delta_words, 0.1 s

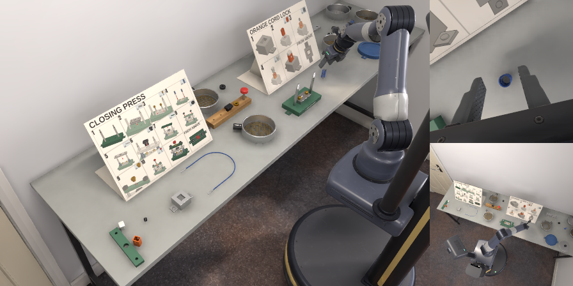R 515 981 1504, -21 91 37, 87 0 50, 45. Base. Camera 1060, 0 71 71, 100 0 0

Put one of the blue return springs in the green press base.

R right 1 down 6 near 1 B500500500
